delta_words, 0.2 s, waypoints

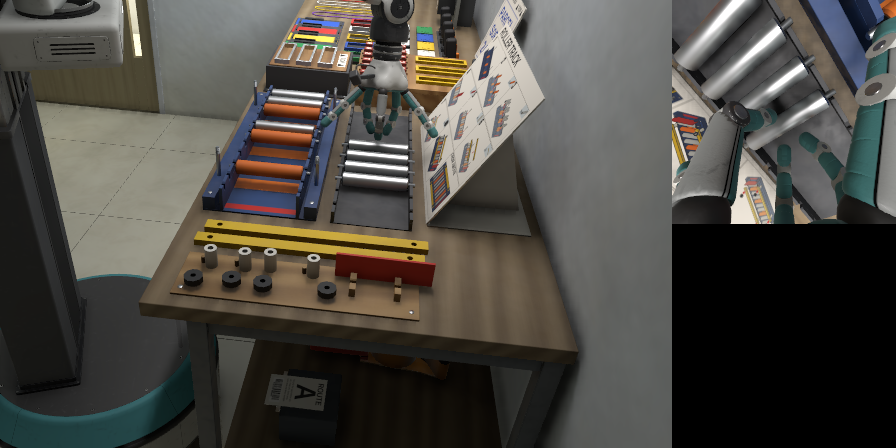R 125 562 1185, -2 98 -21, 10 21 97, 37, tips 0 -27 147, 113 -36 130, 16 21 146, -15 21 147, -113 -36 129. Base. Camera 1425, 3 56 83, 100 -6 0

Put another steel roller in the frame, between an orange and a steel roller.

R left 1 up 1 tipaway 0 close 1t500500500i500500500m500500500r500500500l500500500 B500500500
